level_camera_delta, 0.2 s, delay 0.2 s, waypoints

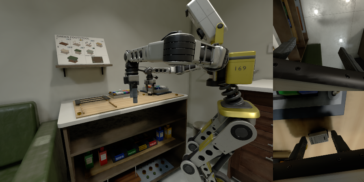R 124 227 1186, 0 100 0, 67 0 -74, 63. L -23 149 623, 0 100 0, 18 0 -98, 110. Base. Camera 1075, -1 18 98, 100 4 0

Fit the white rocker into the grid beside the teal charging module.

R501501499501499500460 L500500500500501500500
